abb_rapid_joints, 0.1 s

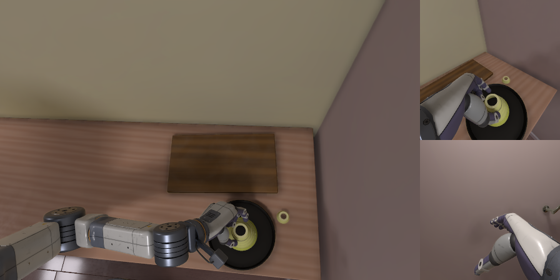R joints 33 11 -14 142 21 -79 97, 500 -62 483, 45 89 -8, 89 -44 8, 96, tips 15 -12 123, 21 106 124, 4 106 125, -13 107 122, -28 104 102. L joints -9 26 18 116 1 -79 80, 466 489 80, 44 -10 -89, -21 -98 0, 33, tips 14 -14 124, 15 -79 125, 6 -44 73, -10 -41 63, -21 -39 59. Torso joints 763. Camera 499 398 858, -20 37 -91, 96 26 -11
T_ROB_R: MoveAbsJ [33.4,10.9,-13.6,141.8,20.6,-78.8,96.6], vmax, fine, tool0;
T_ROB_R: g_MoveTo 96.0;
T_ROB_R: Set_thumb [14.9,-12.0,123.1];
T_ROB_R: Set_index [21.1,105.6,124.2];
T_ROB_R: Set_middle [3.9,106.3,125.3];
T_ROB_R: Set_ring [-12.5,106.7,121.6];
T_ROB_R: Set_little [-28.1,104.4,102.2];
T_ROB_L: MoveAbsJ [-8.5,25.8,18.3,116.1,0.7,-78.5,79.9], vmax, fine, tool0;
T_ROB_L: g_MoveTo 32.6;
T_ROB_L: Set_thumb [14.4,-13.8,124.2];
T_ROB_L: Set_index [14.8,-79.2,125.3];
T_ROB_L: Set_middle [6.3,-43.5,73.1];
T_ROB_L: Set_ring [-9.7,-41.2,63.2];
T_ROB_L: Set_little [-21.1,-39.1,58.6];
Set_torso [762.5];

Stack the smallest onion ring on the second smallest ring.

T_ROB_R: MoveAbsJ [33.3,10.9,-13.6,141.8,20.5,-78.8,96.6], vmax, fine, tool0;
T_ROB_L: MoveAbsJ [-6.7,27.4,18.5,117.0,1.8,-81.7,79.9], vmax, fine, tool0;
T_ROB_L: g_MoveTo 32.9;
T_ROB_L: Set_thumb [14.5,-13.6,124.2];
T_ROB_L: Set_index [14.8,-80.1,125.4];
T_ROB_L: Set_middle [6.3,-43.5,74.1];
T_ROB_L: Set_ring [-9.7,-41.2,64.1];
T_ROB_L: Set_little [-20.6,-39.1,59.1];
